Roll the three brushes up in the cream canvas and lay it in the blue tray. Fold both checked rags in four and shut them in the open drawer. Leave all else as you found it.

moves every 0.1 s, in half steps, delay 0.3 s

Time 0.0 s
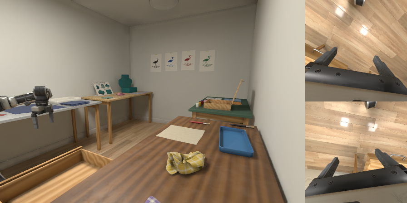C510 R303571371500600500512500599110e238527342 L327577488500600500512500599110e290534549

hold
R505490503499500497500 L503488502499500497500
R510474506499500490500 L507470507499500490500
R516458508500500486500 L514454511500500486500
R520450510498500485500 L516444512498500485500
R525442513497500482500 L520436513497500482500
R526438514497500479500 L521432516497500479500
R526434514498500477500 L523426517498500477500
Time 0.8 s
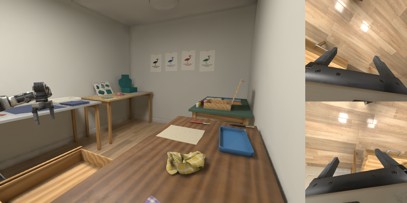C510 R306564372508600499512500599110e238526342 L329570490508600500512499599110e289531550

R528430515499500476500e499472513 L523422517499500476500e480466509
R530426517497500475500 L523418517497500475500
R530424517497500475500 L523416519497500475500
R530426517499500476500 L525418521496500476500
R529426514498500477500 L524418518499500476500
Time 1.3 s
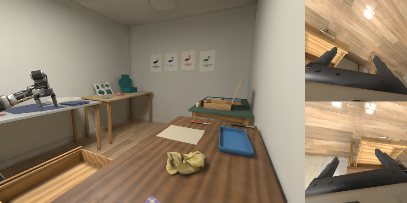C510 R313546376529596497512500599110e239520345 L335550494529596497512500599110e285524553

R528428515496500476500 L523420517499500476500
R528430515496500476500e502472520 L521424516498500477500e484474499
R526436514498500477500e500474519 L521428516497500479500e484476499
R523440512498500480500 L519434515498500480500e489480498
R520448510499500483500 L517442511497500482500e492484497
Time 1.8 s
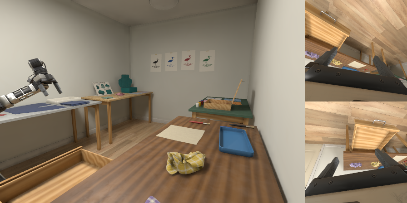C510 R321525381550586494512500599110e240513350 L342527499550586494512500599110e281517554

R517456511498500485500 L514450509498500485500
R510470506499500490500 L507466507499500490500
R505488503 L503486502
R503498499
hold
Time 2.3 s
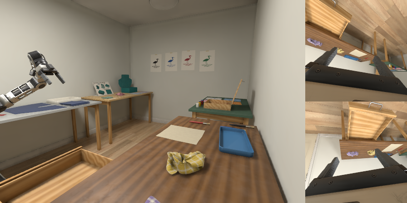C510 R327510384563577493512500599110e241507354 L346510503563577492512500599110e278512553

hold
B501500503
B503500510
B505500520
L501502503 B508500530
R501500503 B511500539
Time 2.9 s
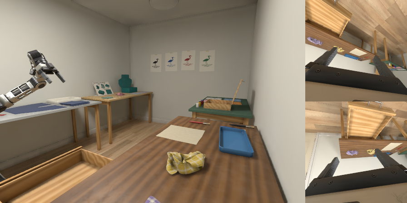C510 R328509384564576493511500599110e242506355 L346509503564577493512500599110e277511553

B513501547
L502500501 B515501555
R501500503 B517501562
L499500502 B518501568
B519501572
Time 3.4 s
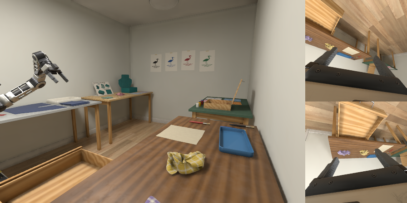C510 R342510400564577501499500600110e260506360 L345510520564577501499500600110e270512561

B520501575
B521502577
L500500500500498500500 B522502578
B521502578
B520501576
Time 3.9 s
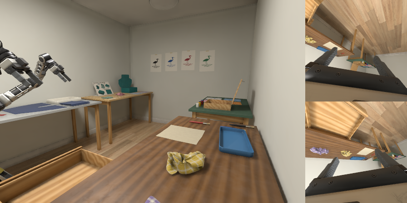C510 R364509439562577518472500596110e296506378 L335510555562577518473500596110e252512575

B520501573
B519501568
B517501563
L500500500 B515501557
B513501549
